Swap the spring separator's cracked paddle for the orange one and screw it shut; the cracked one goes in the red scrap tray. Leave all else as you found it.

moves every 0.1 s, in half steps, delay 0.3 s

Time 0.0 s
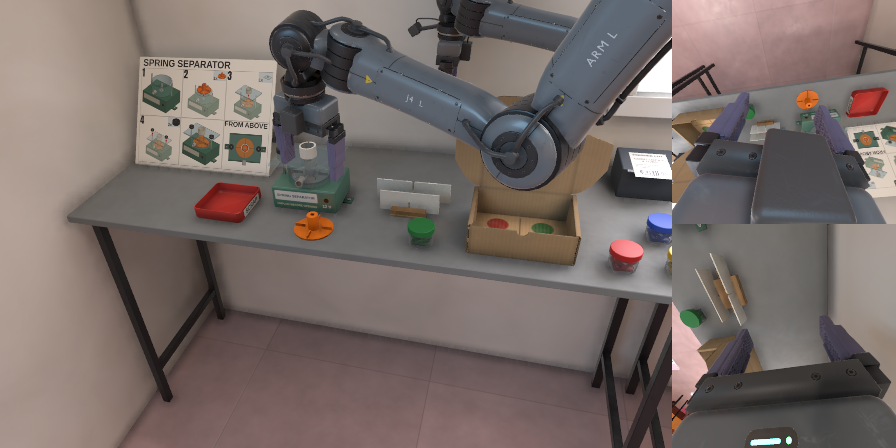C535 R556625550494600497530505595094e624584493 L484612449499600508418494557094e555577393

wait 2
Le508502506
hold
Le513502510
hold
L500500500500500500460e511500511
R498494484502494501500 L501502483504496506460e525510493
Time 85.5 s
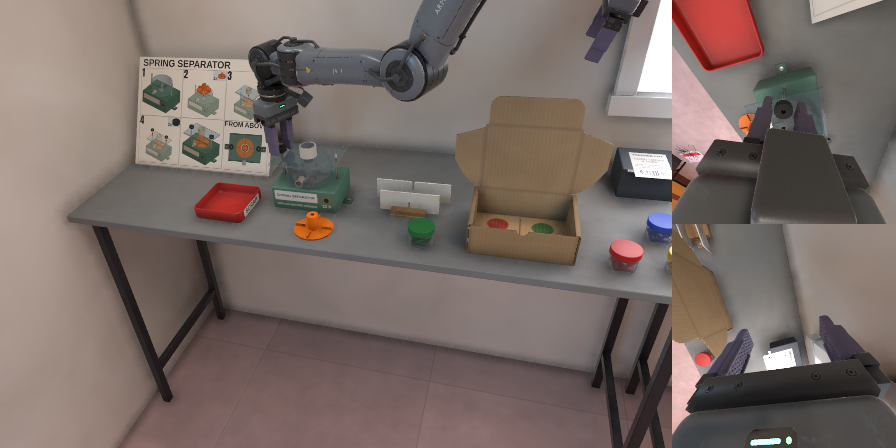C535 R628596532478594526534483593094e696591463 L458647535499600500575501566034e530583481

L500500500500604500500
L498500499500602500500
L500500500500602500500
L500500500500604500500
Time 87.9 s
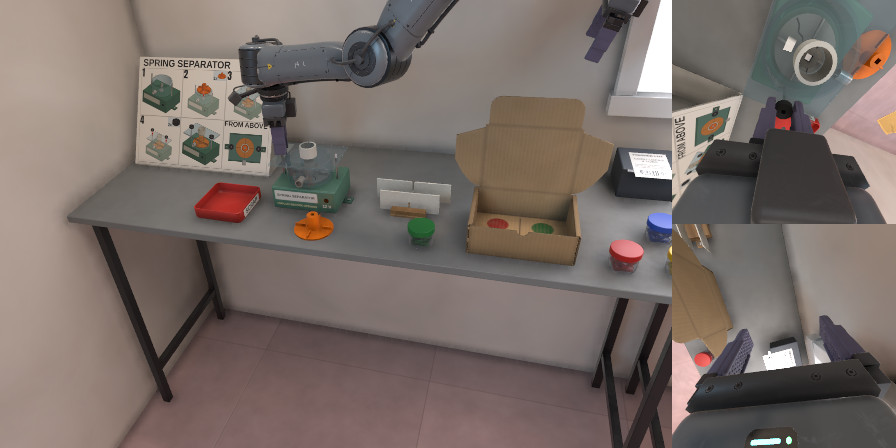C535 R628596533478594526534483592094e696591463 L458647535499600500508500400025e514576478

L498500499500396500500
L498500499500396500500
L498500499500396500500
L498500499500396500500
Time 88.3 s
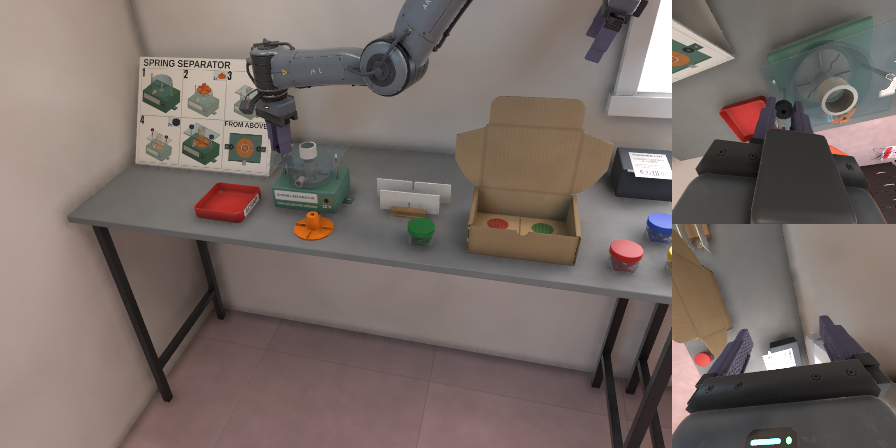C535 R628596533478594526534483592094e696591463 L458646535500600500577500436025e522580479

L498498499500396500500
L498498499500396500500
L498498499500396500500
L500498500500396500500
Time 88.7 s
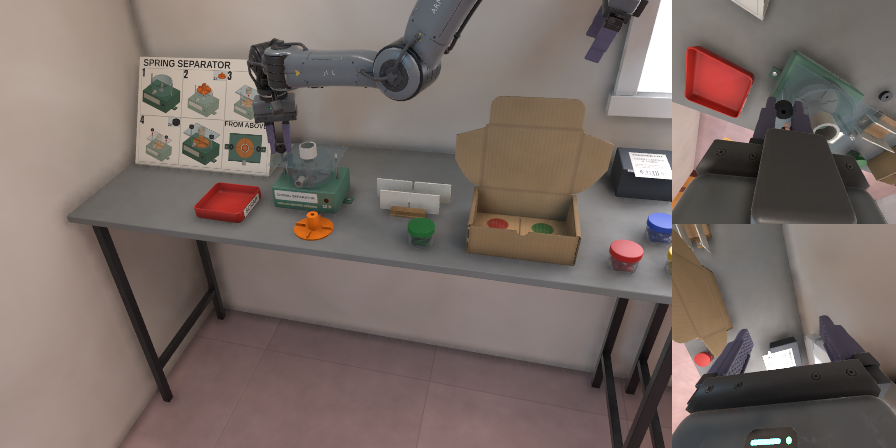C535 R628596533478594526534483592094e696591464 L458646535500600500599500512025e527582480

L500498500500396500500
L498498499500396500500
L498498499502396501500
L498498499502396501500
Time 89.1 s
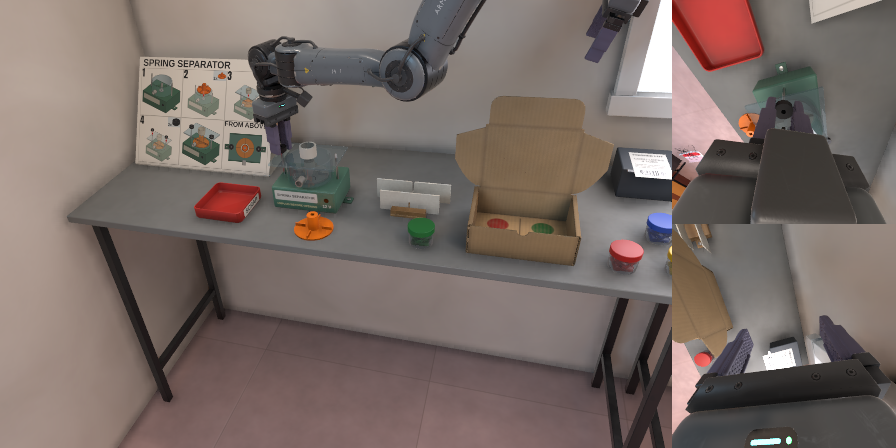C535 R628596533478594526534483592094e696591464 L458646535500600500560500580025e530583481

L500498500500396500500
L500498500500396500500
L500498500500396500500
L498498499500396500500
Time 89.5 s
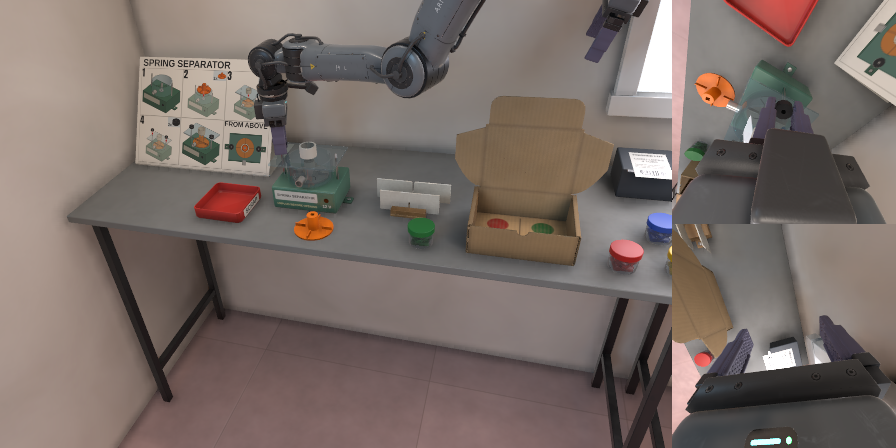C535 R628596533478594526534483592094e696591463 L458646535500600500484500599025e530582484

L498498499500396500500
L498498499500396500500
L500498500500396500500
L499498502500396500500
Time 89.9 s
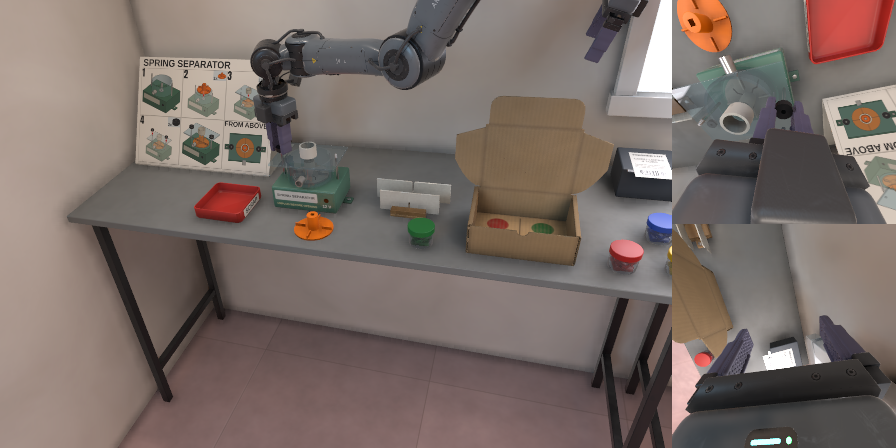C535 R628596533478594526534483592094e696591463 L458646535500600500418500557025e530580489

L499498502500414500500
L500498500498456499500
L498498499
L498498499499500502500
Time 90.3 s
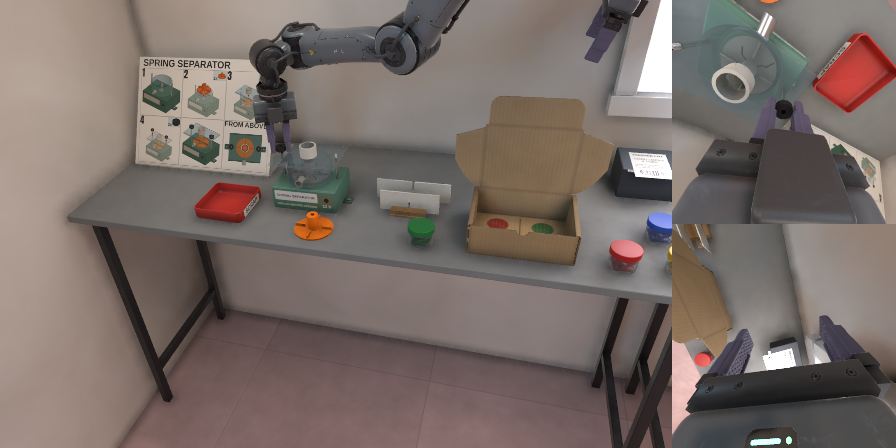C535 R628596532478594526534483592094e696591463 L458646535500600500401500490025e528575498

hold
hold
L499488497500524500500
L499476493500552500500
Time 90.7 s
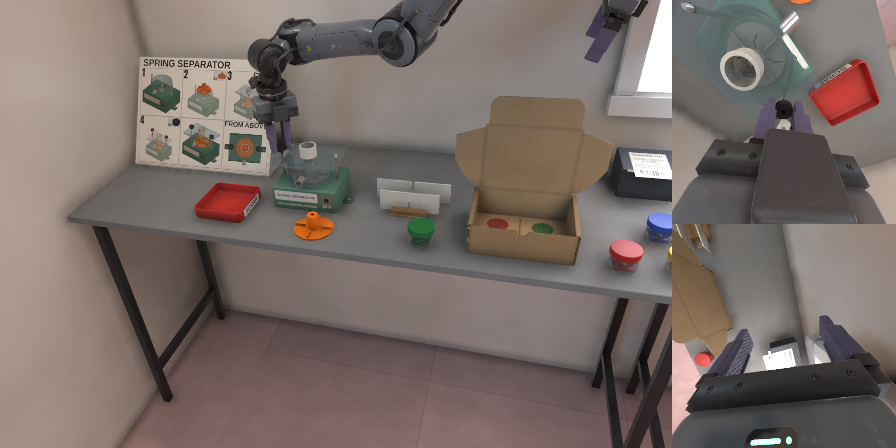C535 R628596532478594526534483592094e696591463 L458646535500600500408500461025e528573500

L494482478500574500500
L493492465501590498500
L493498456501598498500
L490500452500600500500
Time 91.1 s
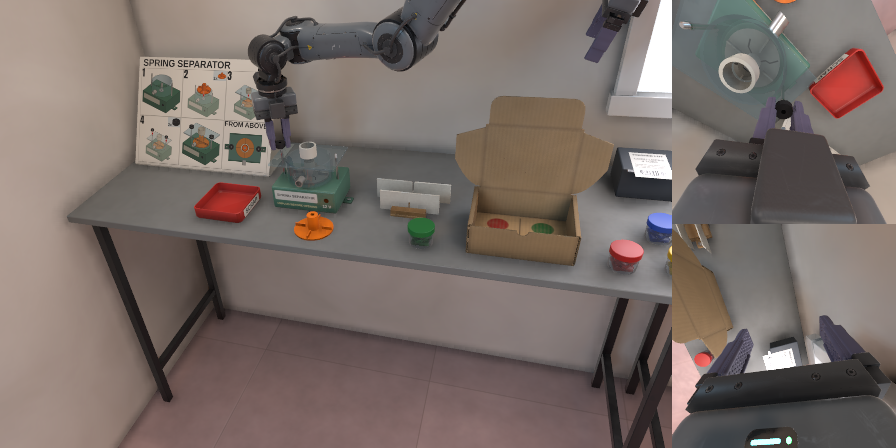C535 R628596533478594526534483593094e696591463 L457643535499600500402499479025e527575497

L492500453500600500500
L492500453500600500500
L493502451500600500500
L490502452500600500500
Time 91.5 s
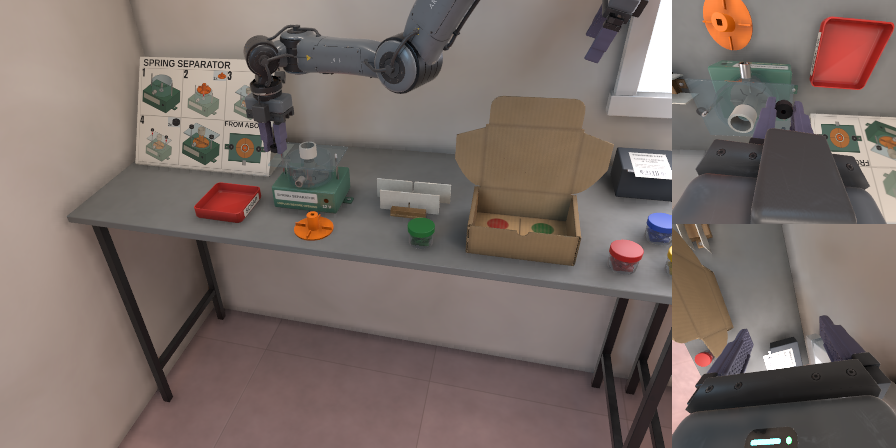C535 R628596532478594526534483593094e696591463 L456642526500600500413500550025e528581483

L490502452500600500500
L491506455500600500500
L492520457500598500500
L492536462500596500500
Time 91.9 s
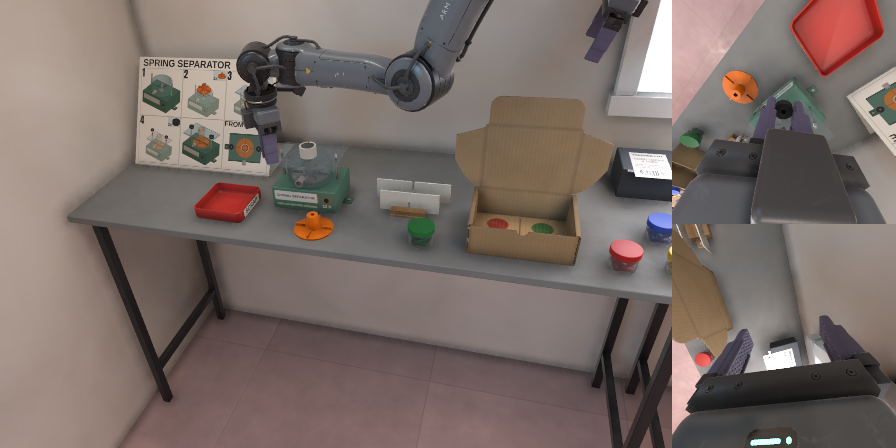C535 R628596532478594526534483593094e696591463 L454642515500600500473500596025e532585474

L494562473500588500500
L497586486500572500500
L500596496500552500500
L499592497500530500500
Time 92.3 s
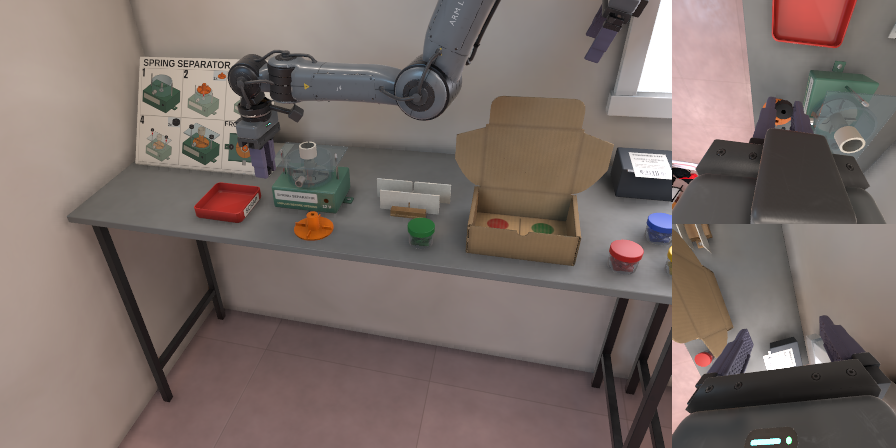C535 R628596532478594526534483593094e696591463 L452645506500600500538500592025e535587470

L500576500501514503500
L500558500
L500540500
L497524501500498500500
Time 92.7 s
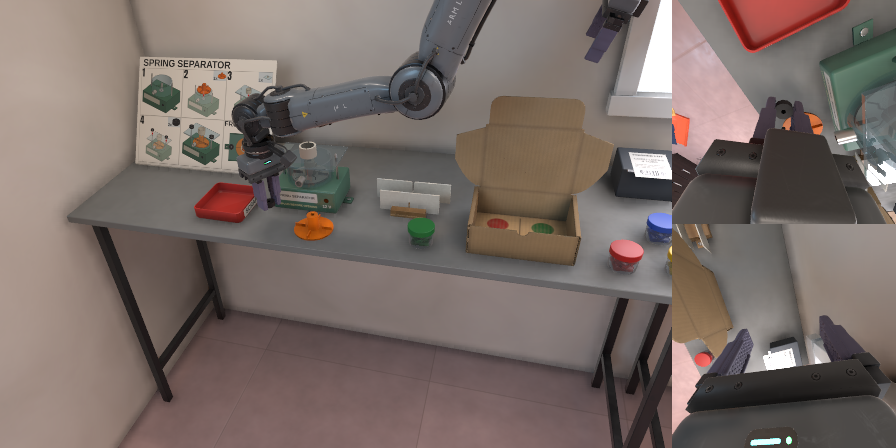C535 R628596532478594526534483593094e696591463 L452667503501600500579500562025e531586470

L499510502
hold
L501500498
hold
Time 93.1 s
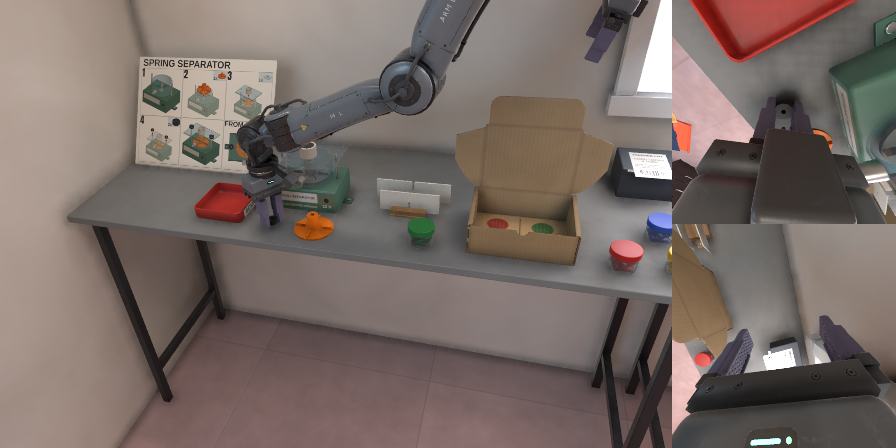C535 R628596532478594526534483593094e696591463 L451676503500600500580500561025e528584471

hold
hold
L500500500500500500528
hold
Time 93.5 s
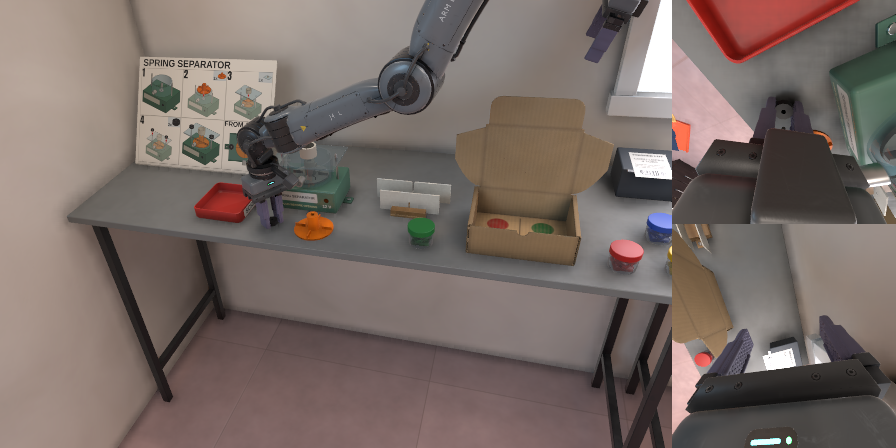C535 R628596532478594526534483593094e696591463 L452677503500600500579500561025e528584471

hold
hold
hold
hold
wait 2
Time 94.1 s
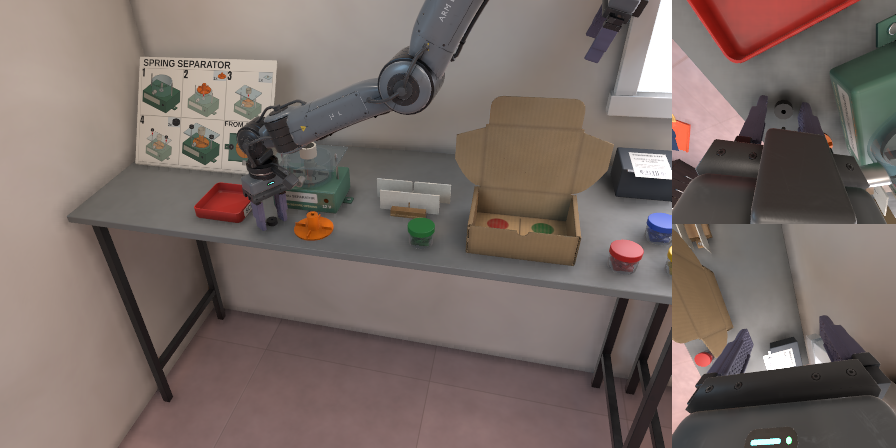C535 R628596532478594526534483592094e696591463 L452677503500600500579500561046e528584471

hold
Le491498485
Le483496478
Le481494479
Le480494481
L499490502
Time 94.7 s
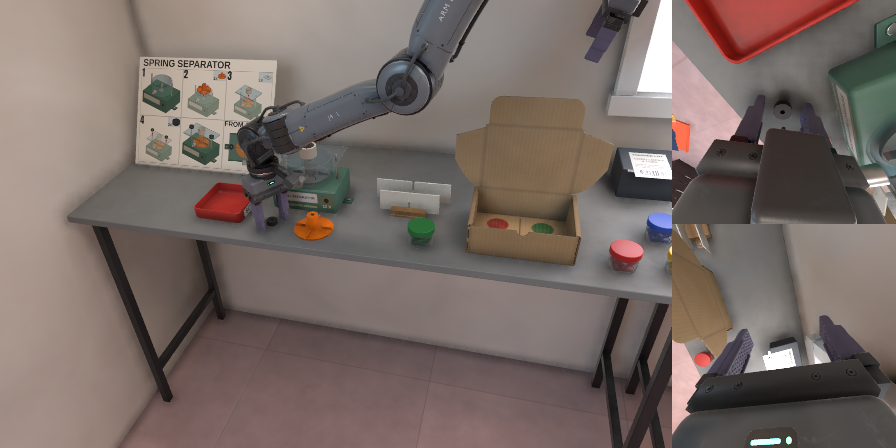C535 R628596533478594526534483592094e696591463 L452677503500600500579500561053e527584470

L500466500e506506485
L501440503503500503500
L497416501506498511500
L493404501509496524500
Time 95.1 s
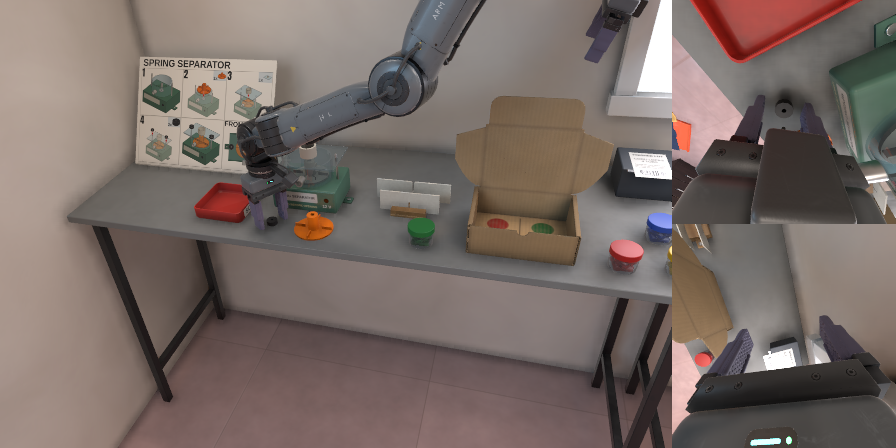C535 R628596532478594526534483593094e696590463 L451675503500600500579500561053e524583465

L490402502515494537500
L491406505522492544500
L499410513526492546500
L515418526527492544500
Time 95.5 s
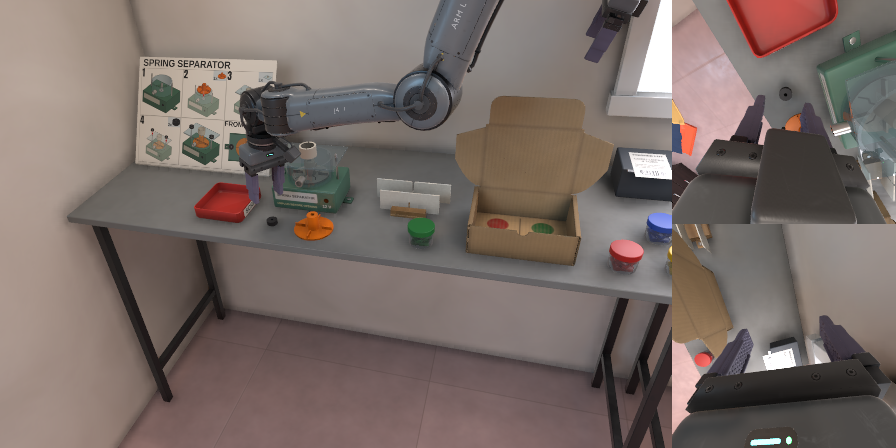C535 R628596533478594526534483592094e696591464 L450656504486599505578508563053e533588460

L540436548533490536500
L564460564535492526500
L576482572533496514500
L575496569530498506500
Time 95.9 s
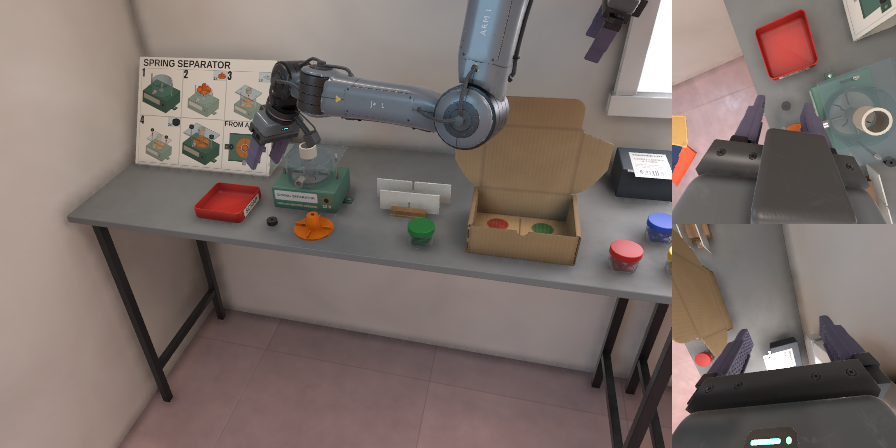C535 R628596532478594526534483593094e696591464 L451638507457588519570519569053e548590445

L565500561525498502500
L551500548522498501500
L536500533515500500500
L522500520509500499500e522500509
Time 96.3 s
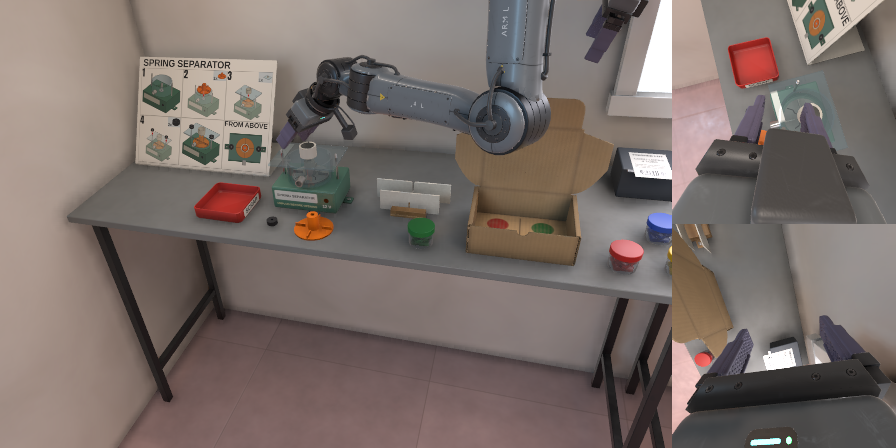C535 R628596532478594526534483592094e696591464 L468633523446574539565508576053e561590438

hold
hold
hold
hold
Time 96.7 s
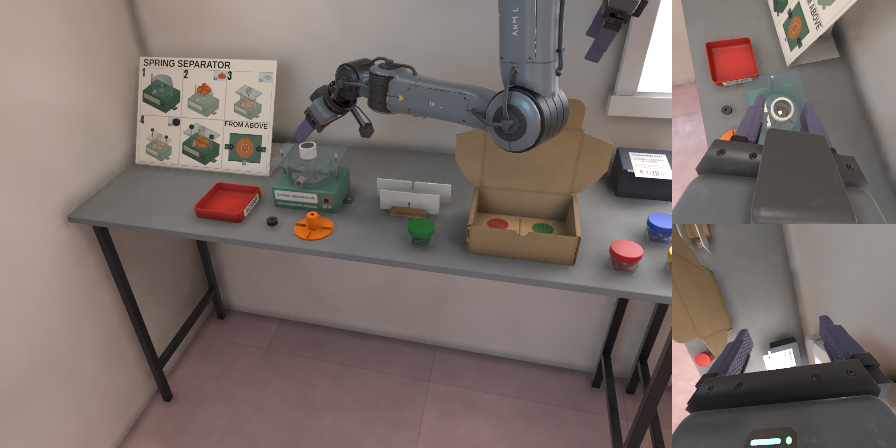C535 R628596532478594526534483592094e696591464 L475633530445570546564500577053e568590439

hold
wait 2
L496518505500500500503
L492536509
L491542511
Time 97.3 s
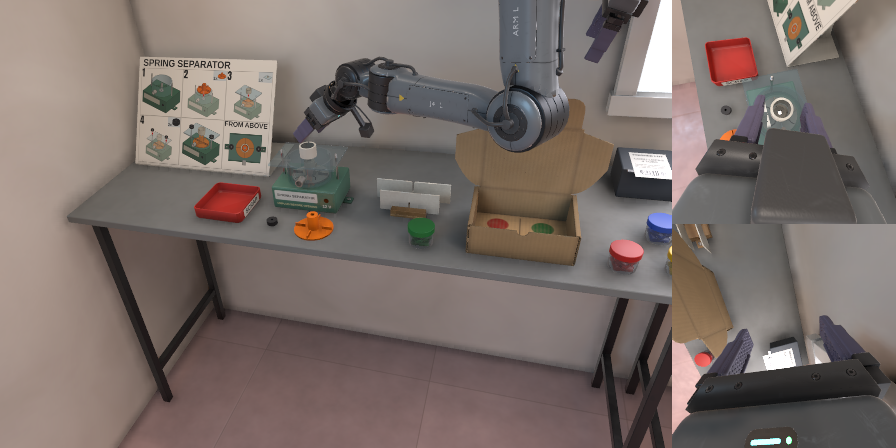C535 R628596532478594526534483593094e696591463 L475633530445570546564500577053e568590440

L490540509
L493532506
L497520503
L499510502
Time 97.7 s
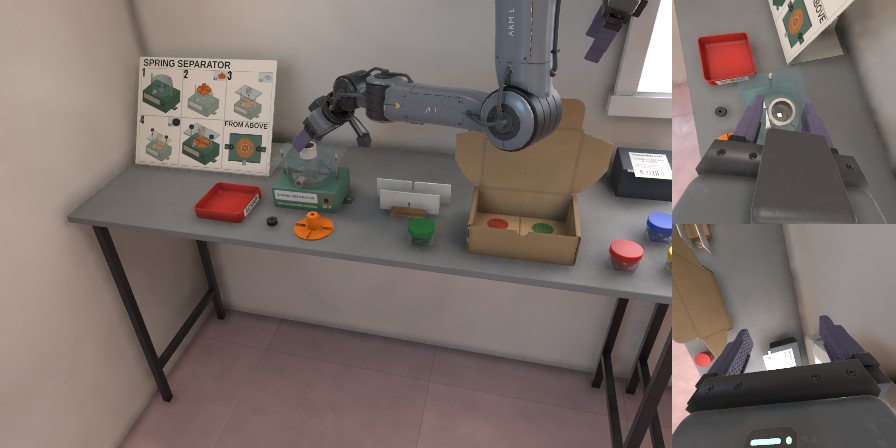C535 R628596533478594526534483592094e696591463 L473641532445570546564500577056e566590442

hold
hold
hold
L500500500500500500477
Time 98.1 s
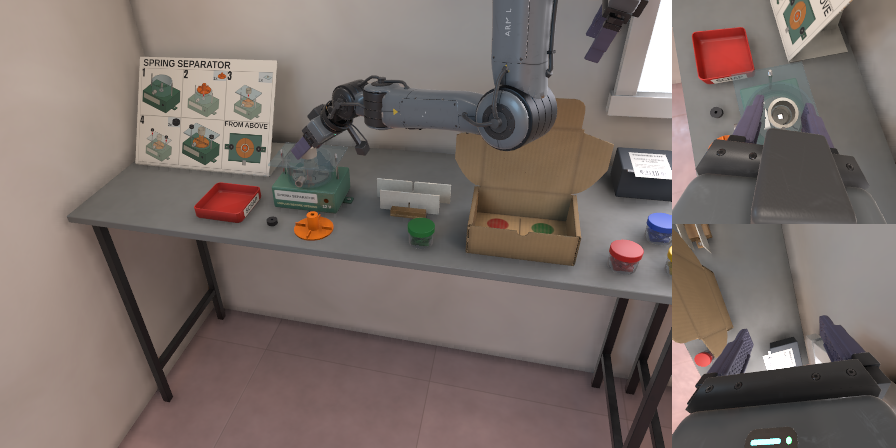C535 R628596532478594526534483592094e696591463 L472645532445570546564500577056e565591443

hold
hold
hold
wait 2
L500492500
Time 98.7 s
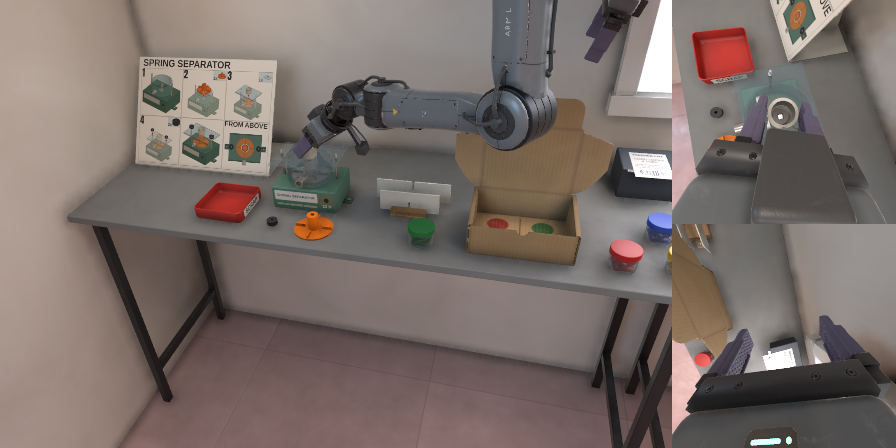C535 R628596532478594526534483593094e696591463 L472645532445570546564500577046e565591443

L500476500
L503458508500502500490
L508446521500506500500
L520454545500510500500
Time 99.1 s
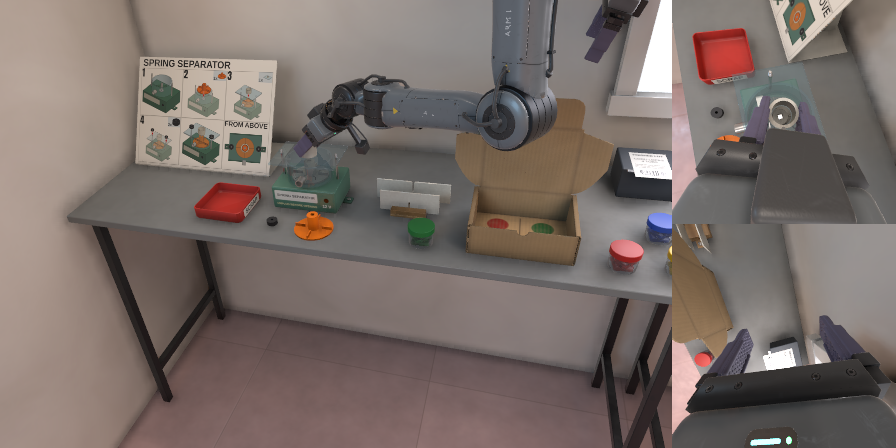C535 R628596532478594526534483593094e696591463 L472644532445570546564500577039e565591443

L532476577500516500500
L542494596500522500500
L544498600500524500500
L543502597500522500500
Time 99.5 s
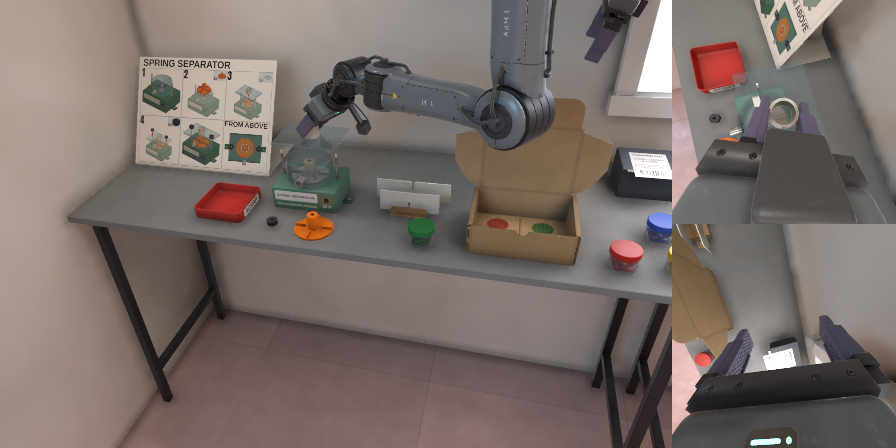C535 R628596532478594526534483593094e696591463 L476634539448570549569500573039e564591444

L543504597500522500500
L537524581502520501500
L525560554503512499500
L513588525501506498500
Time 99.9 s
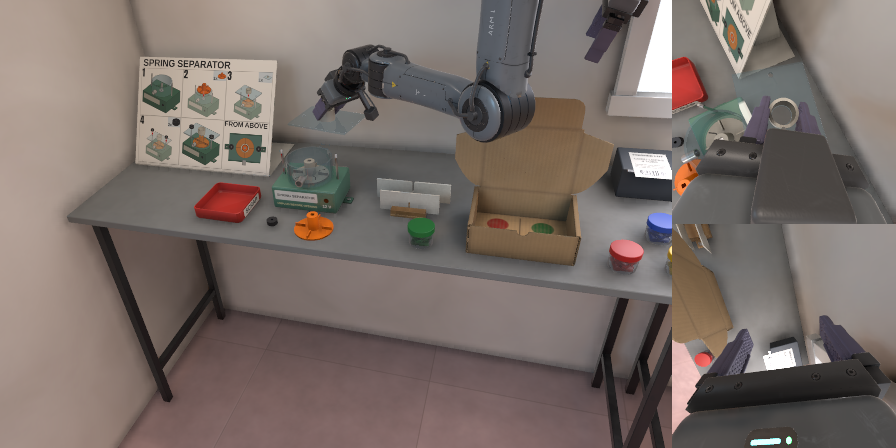C535 R628596532478594526534483592094e696591464 L485634561457570557580501560039e560592454

L506600507
L501598498
L500592496500500500500
L499576497
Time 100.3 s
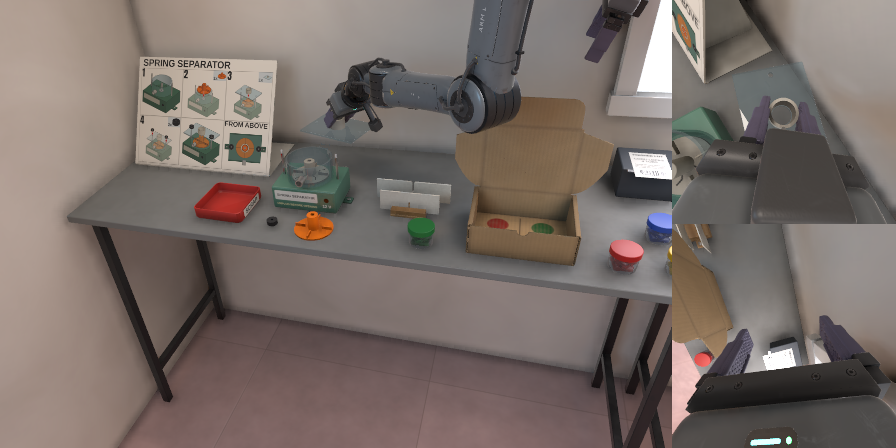C535 R628596532478594526534482592094e696591464 L490648572462570561585500553039e557592462

L498558499
L500540500
L501526498
L501514498
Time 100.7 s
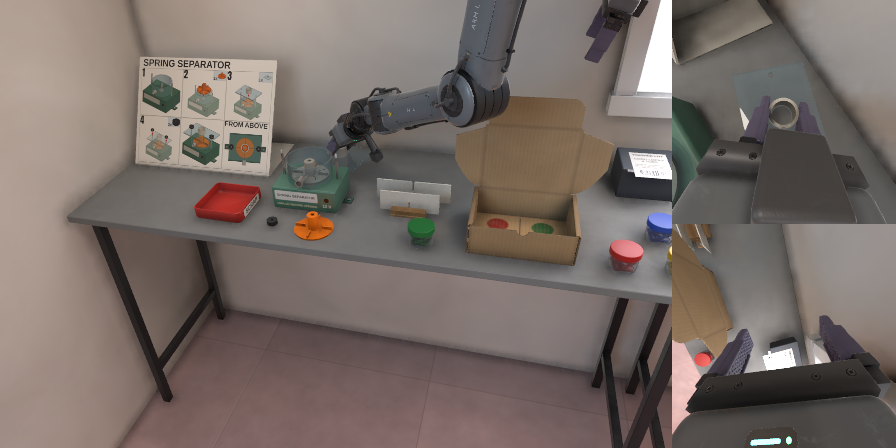C535 R628596532478594526534483592094e696591464 L490666572462570561585500553039e553591467

hold
hold
hold
hold
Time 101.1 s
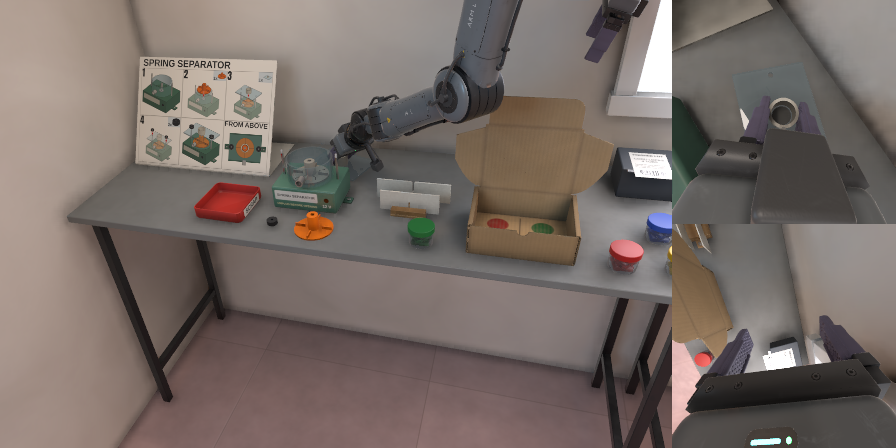C535 R628596532478594526534483592094e696591463 L490672572463570561585500553039e552591470

L500500500500500500510
hold
hold
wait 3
L500486500
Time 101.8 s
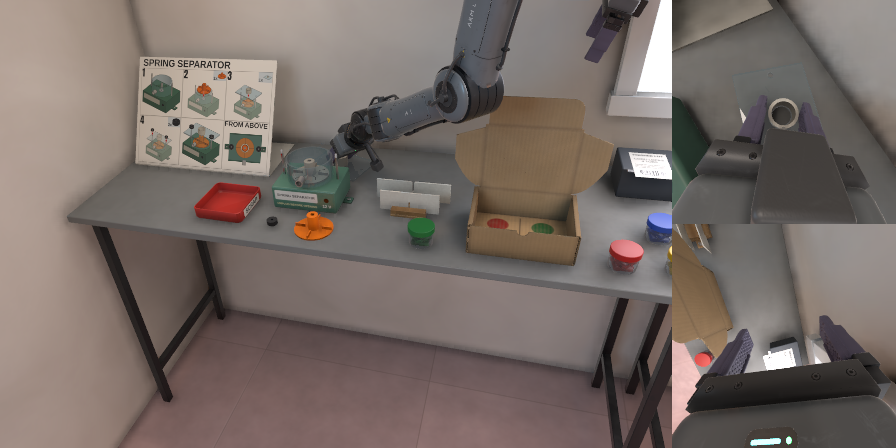C535 R628596532478594526534483593094e696591463 L490672572463570561585500553049e552591470

L500462500
L500434500
L500408500
L500396500
L498394499
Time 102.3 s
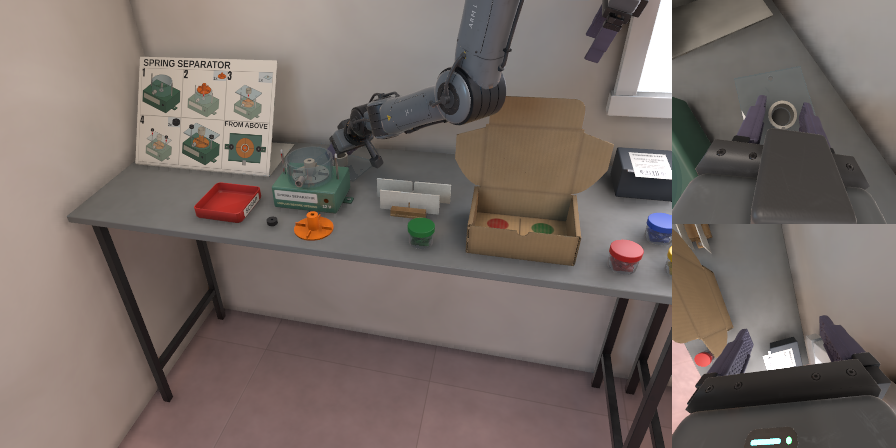C535 R628596533478594526534483593094e696591463 L490668572462570561585500553049e553591468

L493404482500496500500e518502477
L482424451498490499500
L474456424496484498500
L465488404496480498500
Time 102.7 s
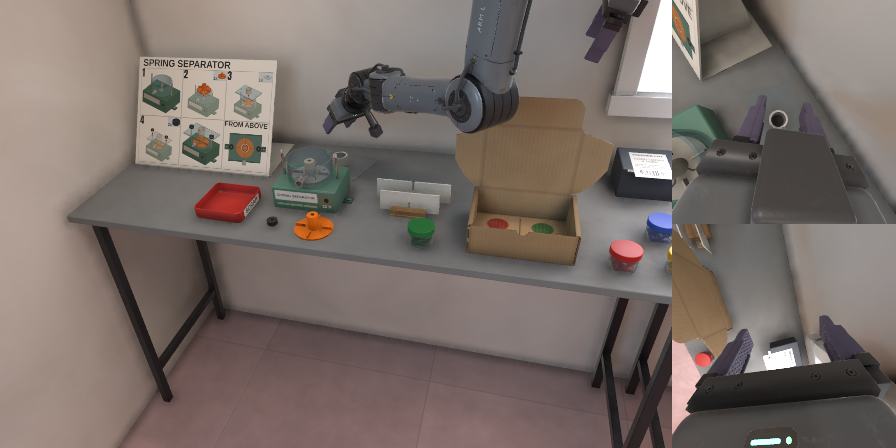C535 R628596532478594526534483593094e696591463 L490646572463570561585500553049e556592462

L463510397497478497500
L465516398497478497500
L468514408498480499500
L471510420498482499500
